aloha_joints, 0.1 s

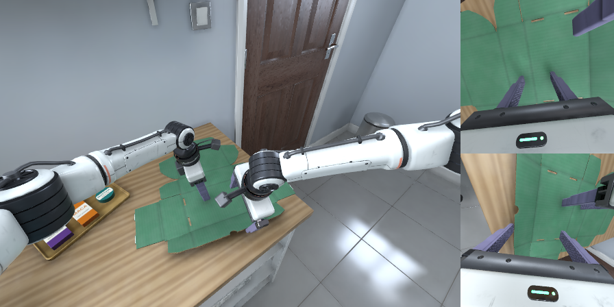R joints 88 30 -110 107 61 -63 -17, 490 -84 845, 35 9 -93, 90 23 36, 126. L joints 73 5 -89 45 80 -68 -36, 610 33 799, 12 -15 -98, -97 -24 -8, 70. Torso joints 379. Base. Camera 149 -10 1356, 75 -9 -66, -12 -99 0
[1.281, 0.091, -1.547, 0.793, 1.401, -1.180, -0.623, 0.54, 1.538, 0.519, -1.920, 1.862, 1.064, -1.098, -0.299, 0.98, 0.379, 0.000, 0.000, 0.000]

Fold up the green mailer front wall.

[1.254, 0.088, -1.566, 0.791, 1.377, -1.138, -0.611, 0.55, 1.538, 0.516, -1.913, 1.850, 1.053, -1.089, -0.291, 0.97, 0.378, 0.000, 0.000, 0.000]
